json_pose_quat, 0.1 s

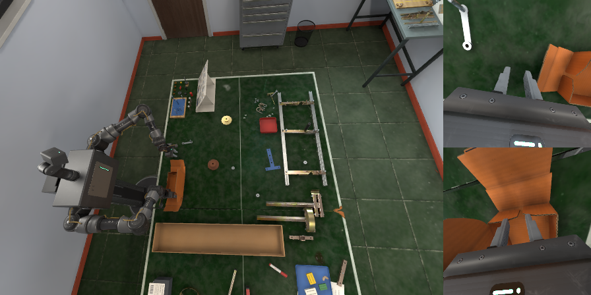R 497 -68 70, 14 -1 -99, -99 3 -14, 34. L 492 297 88, 21 -1 -98, -4 -100 0, 30. Base. Camera 1055 -253 1584, -10 37 -93, 99 0 -10
{"right": {"position": [0.497, -0.068, 0.070], "rotation": [0.047, -0.693, 0.717, -0.053], "gripper": 0.034}, "left": {"position": [0.492, 0.297, 0.088], "rotation": [0.003, 0.994, -0.018, 0.106], "gripper": 0.030}, "base": [0.000, 0.000, 0.000]}

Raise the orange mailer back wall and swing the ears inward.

{"right": {"position": [0.495, -0.069, 0.062], "rotation": [0.043, -0.693, 0.718, -0.049], "gripper": 0.035}, "left": {"position": [0.493, 0.297, 0.088], "rotation": [0.003, 0.994, -0.018, 0.105]}}
